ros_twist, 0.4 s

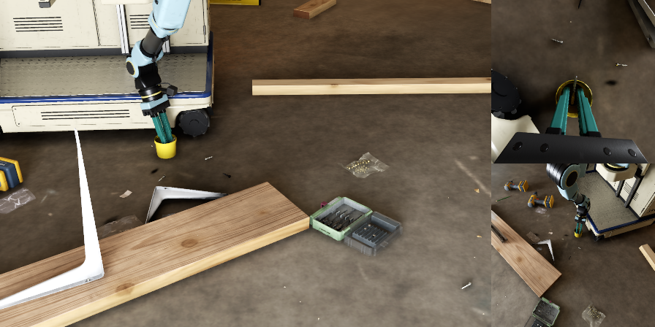R 254 -384 45, 25 -22 -94, -60 -80 2, 14. Camera 446 -1980 924, 2 86 -52, 100 -3 -1

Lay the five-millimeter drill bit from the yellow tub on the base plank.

twist: {linear: {x: 0.000, y: 0.000, z: -0.002}, angular: {x: 0.00, y: 0.00, z: 0.00}}
gripper: {position: 0.009}
